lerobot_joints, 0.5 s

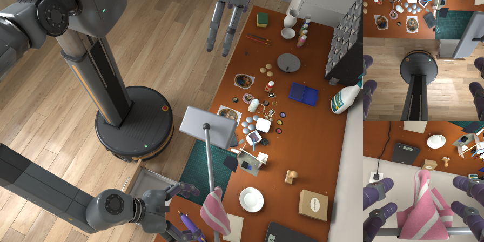R joints 16 101 -47 93 -19 26 12, 658 -536 1156, 69 32 -65, -42 91 0, 90, tips 22 -55 176, 22 55 176, -22 55 176, -22 -55 176. L joints 124 17 -103 73 -58 97 -35, 571 -60 1427, 0 0 -100, 0 -100 0, 151, tips 22 88 176, 22 -88 176, -22 -88 176, -22 88 176. Torso joints 827. Camera 663 -606 1947, -17 39 -91, 92 39 -1
{"right_j1.pos": 15.8, "right_j2.pos": 101.3, "right_j3.pos": -46.6, "right_j4.pos": 93.3, "right_j5.pos": -19.1, "right_j6.pos": 26.5, "right_j7.pos": 11.7, "right_grip.pos": 60, "right_thumb_x.pos": 22.0, "right_thumb_y.pos": -54.9, "right_thumb_z.pos": 176.1, "right_index_x.pos": 22.1, "right_index_y.pos": 54.5, "right_index_z.pos": 176.0, "right_middle_x.pos": -22.1, "right_middle_y.pos": 54.6, "right_middle_z.pos": 175.8, "right_ring_x.pos": -22.1, "right_ring_y.pos": -54.6, "right_ring_z.pos": 176.1, "left_j1.pos": 123.9, "left_j2.pos": 16.7, "left_j3.pos": -103.2, "left_j4.pos": 73.1, "left_j5.pos": -58.3, "left_j6.pos": 97.0, "left_j7.pos": -35.4, "left_grip.pos": 100, "left_thumb_x.pos": 22.1, "left_thumb_y.pos": 87.6, "left_thumb_z.pos": 175.9, "left_index_x.pos": 22.1, "left_index_y.pos": -87.6, "left_index_z.pos": 175.9, "left_middle_x.pos": -22.1, "left_middle_y.pos": -87.6, "left_middle_z.pos": 175.9, "left_ring_x.pos": -22.1, "left_ring_y.pos": 87.7, "left_ring_z.pos": 175.9, "t1.pos": 826.6}

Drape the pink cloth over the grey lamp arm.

{"right_j1.pos": 20.4, "right_j2.pos": 104.0, "right_j3.pos": -53.2, "right_j4.pos": 95.8, "right_j5.pos": -13.8, "right_j6.pos": 26.1, "right_j7.pos": 6.7, "right_grip.pos": 60, "right_thumb_x.pos": 22.0, "right_thumb_y.pos": -55.6, "right_thumb_z.pos": 176.2, "right_index_x.pos": 22.1, "right_index_y.pos": 55.2, "right_index_z.pos": 175.8, "right_middle_x.pos": -22.1, "right_middle_y.pos": 55.2, "right_middle_z.pos": 175.6, "right_ring_x.pos": -22.1, "right_ring_y.pos": -55.0, "right_ring_z.pos": 176.1, "left_j1.pos": 123.9, "left_j2.pos": 16.7, "left_j3.pos": -103.2, "left_j4.pos": 73.2, "left_j5.pos": -58.3, "left_j6.pos": 97.0, "left_j7.pos": -35.3, "left_grip.pos": 100, "left_thumb_x.pos": 22.1, "left_thumb_y.pos": 87.6, "left_thumb_z.pos": 175.9, "left_index_x.pos": 22.1, "left_index_y.pos": -87.6, "left_index_z.pos": 175.9, "left_middle_x.pos": -22.1, "left_middle_y.pos": -87.6, "left_middle_z.pos": 175.9, "left_ring_x.pos": -22.1, "left_ring_y.pos": 87.7, "left_ring_z.pos": 175.9, "t1.pos": 826.6}
